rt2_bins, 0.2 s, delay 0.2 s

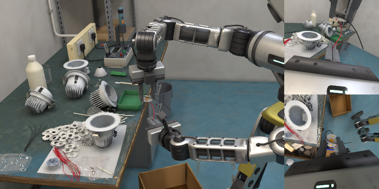R 446 -284 250, -5 -13 -99, -94 35 0, 32. L 453 -258 164, -18 -98 -9, -98 18 0, 0. Camera 1018 571 796, -48 -74 -46, -82 57 -6

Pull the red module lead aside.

0 128 128 128 128 128 128 204 131 145 142 131 127 133 248
